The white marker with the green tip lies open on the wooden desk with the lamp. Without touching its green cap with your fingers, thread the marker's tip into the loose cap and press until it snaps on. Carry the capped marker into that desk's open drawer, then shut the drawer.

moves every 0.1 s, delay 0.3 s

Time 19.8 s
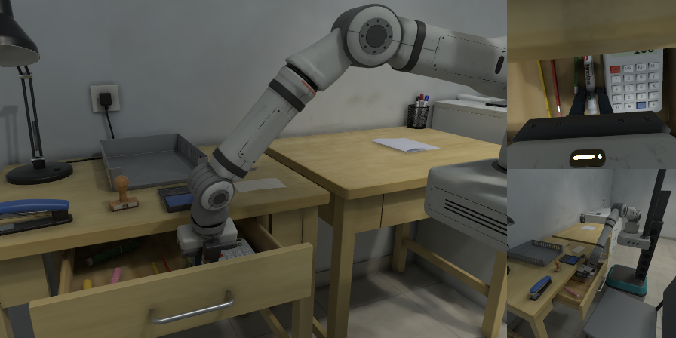C517 R472615431488595529593500538022e546496423

R502465492502500501500
R503460487503500501500
R504460479503500501500
R506464470503500501500
R506469462503500501500
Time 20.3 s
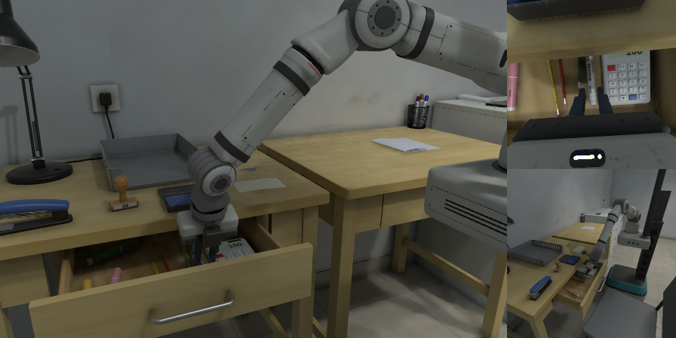C517 R472605429487594532593500538022e548489422

R506475457503500501500
R506484453503500501500
R506492451503500501500
R506499450503500501500
R506505451504500501500
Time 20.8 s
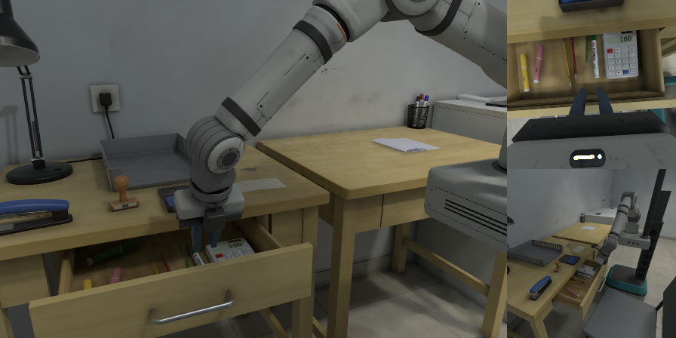C517 R476587407484591537593500538022e555477408

R505518457503500501500
R504531466502500501500
R503542481501500501500
R501547493
R499542503500500500500
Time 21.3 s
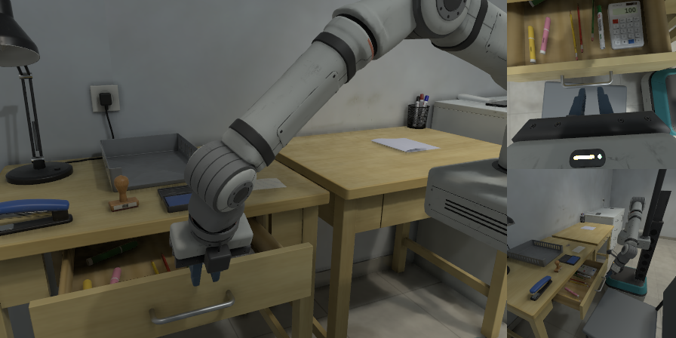C517 R479594384483589543593500538022e557489393

R497532509
R495518513
R494507515
R496501510
hold
